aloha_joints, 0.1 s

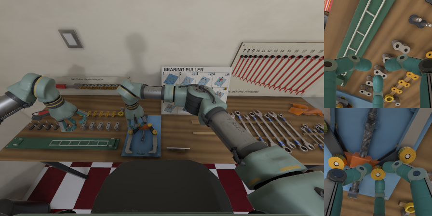R joints 83 -9 -91 73 -132 107 151, 477 141 51, -1 0 -100, 22 97 0, 23, tips 0 -20 147, 19 7 146, -14 12 146. L joints 67 72 -63 106 -136 119 52, 440 438 100, 0 0 -100, 49 87 0, 24, tips 0 20 133, 17 -10 133, -17 -10 133. Torso joints 327. Base. Head 0 46. Camera 121 3 564, 69 0 -73, 0 -100 0
[1.172, 1.257, -1.092, 1.850, -2.376, 2.079, 0.911, 0.17, 0.000, 0.020, 0.133, 0.017, -0.010, 0.133, -0.017, -0.010, 0.133, 1.442, -0.152, -1.584, 1.277, -2.297, 1.865, 2.635, 0.16, 0.000, -0.020, 0.147, 0.019, 0.007, 0.146, -0.014, 0.012, 0.146, 0.327, 0.000, 0.000, 0.000, 0.002, 0.799]

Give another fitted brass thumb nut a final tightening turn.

[1.172, 1.257, -1.092, 1.850, -2.376, 2.079, 0.911, 0.17, 0.000, 0.020, 0.133, 0.018, -0.010, 0.133, -0.017, -0.010, 0.133, 1.442, -0.152, -1.584, 1.277, -2.298, 1.865, 2.637, 0.25, 0.000, -0.027, 0.146, 0.024, 0.012, 0.146, -0.021, 0.014, 0.146, 0.327, 0.000, 0.000, 0.000, 0.002, 0.799]
